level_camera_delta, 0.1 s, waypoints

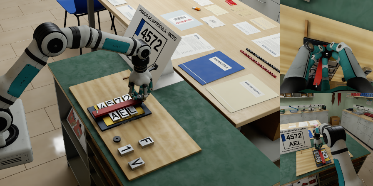R 13 1074 1346, 0 100 0, -19 0 -98, 28, tips 0 -20 145, 19 -11 146, 16 17 147, -17 15 146, -17 -10 146. Base. Camera 1990, 1 62 79, 100 -1 0

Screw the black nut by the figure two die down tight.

R500501499500501500508t500495500i506500499m501504499r498503499l493504500 B500500500
